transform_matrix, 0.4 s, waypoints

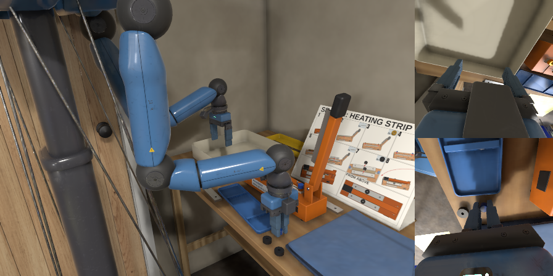R 345 -337 800, 0 0 -100, 100 -6 0, 17. L 478 134 913, 0 0 -100, 0 -100 0, 94. Base. Camera -166 -844 1347, 48 81 -34, 84 -53 -8
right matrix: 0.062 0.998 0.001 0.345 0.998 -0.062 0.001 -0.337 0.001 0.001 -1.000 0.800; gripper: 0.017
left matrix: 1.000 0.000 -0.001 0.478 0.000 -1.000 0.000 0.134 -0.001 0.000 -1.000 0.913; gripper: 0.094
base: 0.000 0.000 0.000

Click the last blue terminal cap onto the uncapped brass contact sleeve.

right matrix: 0.062 0.998 0.001 0.405 0.998 -0.062 0.001 -0.235 0.001 0.001 -1.000 0.887; gripper: 0.000
left matrix: 1.000 0.000 0.000 0.478 0.000 -1.000 0.000 0.134 0.000 0.000 -1.000 0.913
